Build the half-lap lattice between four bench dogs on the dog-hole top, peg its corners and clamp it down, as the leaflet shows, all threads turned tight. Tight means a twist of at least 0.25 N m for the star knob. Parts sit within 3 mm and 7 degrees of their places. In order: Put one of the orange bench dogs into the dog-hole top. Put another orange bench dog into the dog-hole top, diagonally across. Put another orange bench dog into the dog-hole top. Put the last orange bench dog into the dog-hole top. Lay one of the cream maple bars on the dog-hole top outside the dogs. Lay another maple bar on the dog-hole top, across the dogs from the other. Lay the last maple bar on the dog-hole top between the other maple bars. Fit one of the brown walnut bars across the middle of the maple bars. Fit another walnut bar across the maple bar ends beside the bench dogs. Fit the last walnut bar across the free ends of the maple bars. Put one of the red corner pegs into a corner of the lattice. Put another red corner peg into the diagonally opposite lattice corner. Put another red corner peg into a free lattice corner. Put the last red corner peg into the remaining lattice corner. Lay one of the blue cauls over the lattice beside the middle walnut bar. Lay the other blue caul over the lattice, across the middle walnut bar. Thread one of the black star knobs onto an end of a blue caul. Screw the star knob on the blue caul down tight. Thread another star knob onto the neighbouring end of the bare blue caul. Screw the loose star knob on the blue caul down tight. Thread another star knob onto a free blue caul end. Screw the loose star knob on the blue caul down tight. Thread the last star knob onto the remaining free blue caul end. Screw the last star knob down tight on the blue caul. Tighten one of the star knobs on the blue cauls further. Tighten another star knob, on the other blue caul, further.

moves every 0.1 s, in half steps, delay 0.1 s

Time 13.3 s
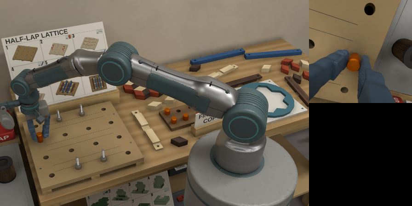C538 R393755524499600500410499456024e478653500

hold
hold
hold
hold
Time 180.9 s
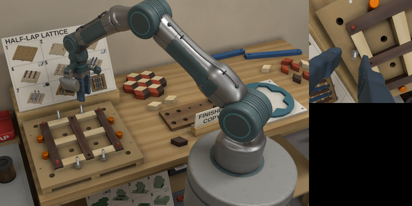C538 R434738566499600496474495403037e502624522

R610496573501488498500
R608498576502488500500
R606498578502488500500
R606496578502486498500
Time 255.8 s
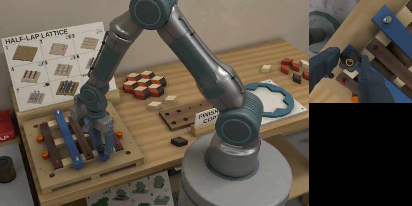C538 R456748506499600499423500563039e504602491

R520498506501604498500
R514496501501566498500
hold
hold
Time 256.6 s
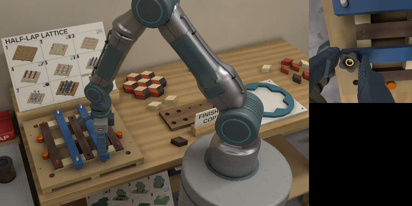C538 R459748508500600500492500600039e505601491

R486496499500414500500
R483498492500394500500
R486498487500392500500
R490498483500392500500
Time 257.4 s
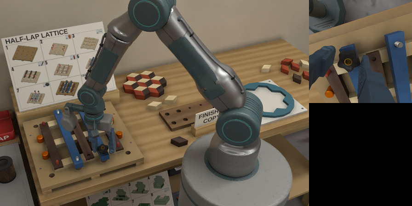C538 R454748503499600500400499504047e503602489

R507496480500390500500
R511498480500390500500
R515498483500392500500
R518498487500392500500
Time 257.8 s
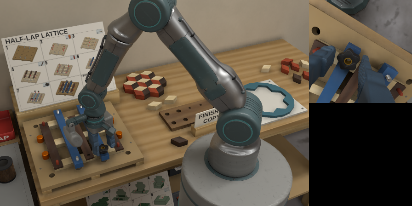C538 R456748499500600500429500430047e503601486

R521496491500392500500
R524498494502390499500
R524498497502390499500
R522498502500392500500
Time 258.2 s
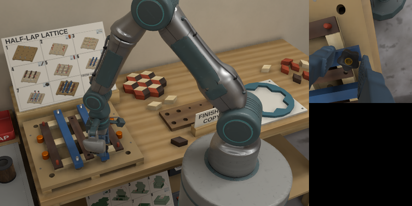C538 R460748497499600501502501400047e505600486

R521496507500392498500
R520496511501392498500
R518498513501390498500
R515498516500390500500
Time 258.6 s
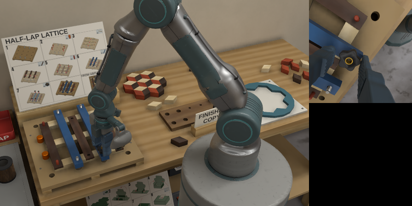C538 R463747499500600500566500425047e506599487

R510498517500392500500
R507498519503392501500
R503498520502390500500
R496496518502390500500
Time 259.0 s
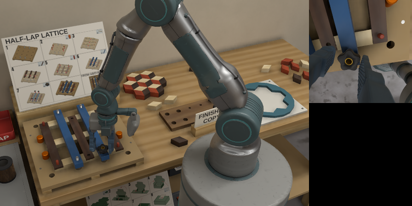C538 R465748503499600500600501507047e507599489

R493498517502398500483
R496498509500436500500
hold
R501496498
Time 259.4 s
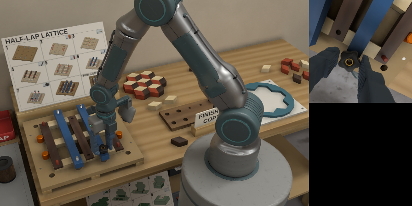C538 R464748506500600500578500562040e507600491

R502496497502508501500
R505496491502546501500
R506496485500586500500
R507496481499606502500
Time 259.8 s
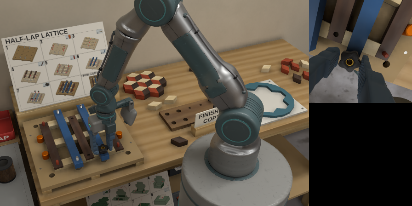C538 R464748505500600501590500543040e507599490

R503496480497610501500
R499496480498610502500
R495496480498610502500
R491496482499610502500
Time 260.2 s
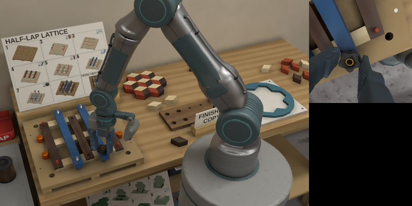C538 R465748501500600501593500464040e507599488

R487496484499610503500
R484496487498610504500
R484496492499610504500
R482496495500610504500
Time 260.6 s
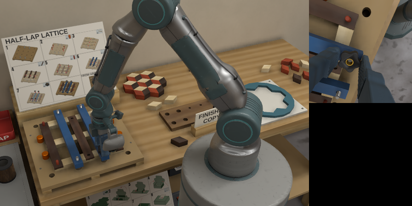C538 R462748498501600500538500407040e505600486

R482496499501610502500
R482496503500610502500
R483496506500608502500
R486496509501608504500
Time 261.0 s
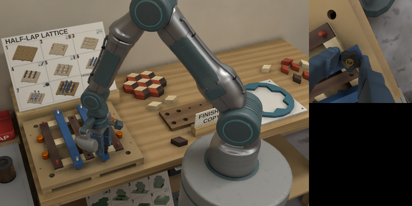C538 R458748498501600500467500405040e504601486

R488496512501610502500
R492496515501610501500
R495496516502608501500
R499496517501608503500
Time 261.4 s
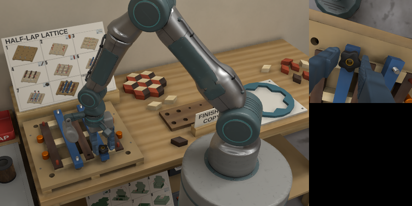C538 R455748501500600499405500469040e503602488

R502496519502608502500
R508496518500608500500
R509496517500610500500
R514496514502610499500
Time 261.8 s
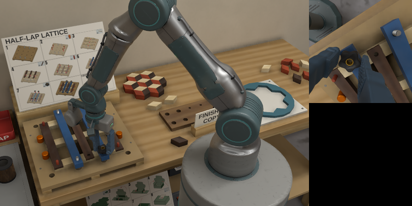C538 R455748505500600499412500547040e503602490

R517496510502608499500
R518496507500608500500
R518496505500602500500
R513496501500564500500
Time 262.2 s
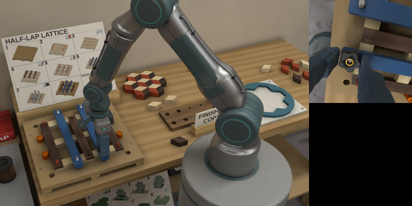C538 R458748507499600500464500593040e504602491

R506496499
R502496498500504498500
hold
R502496498500500500500
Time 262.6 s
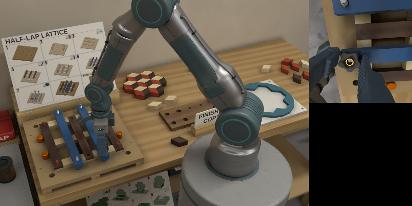C538 R459748508500600500492500600040e505601492

hold
R502496498500500502510
R502496498500500502508
hold
hold
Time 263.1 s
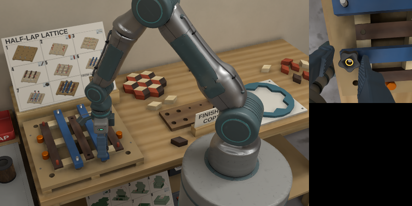C538 R459748508499600500492500600048e505601492

hold
R502498500
R502498502
hold
hold
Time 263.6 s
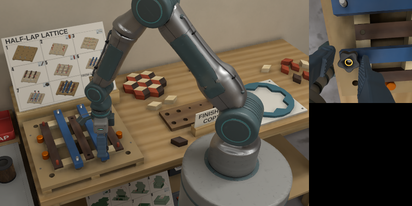C538 R459748508499600500492500600048e505601492

hold
R504484500
R506470502500498500500
R517456511500492500500
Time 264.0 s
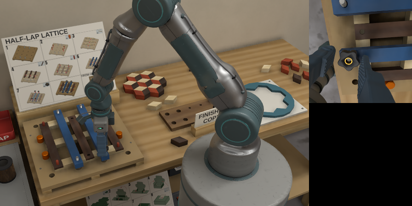C538 R459746508499600500492500600048e506601492

R534450525500482500500
R565458551500466500500
R590472574500450498500
R604484585500444498500
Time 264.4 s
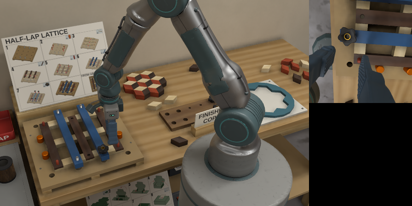C538 R469738516499600500473500596048e515594493

R603492588501442498500
R605498588503442499500
R604500586503442499500
R606498586501442498500
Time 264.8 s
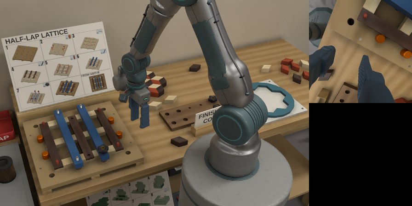C538 R491736536499600499435500576048e527591502

R606498586501442499500
R606498588502442499500
R605498588503442498500
R605498587503442496500
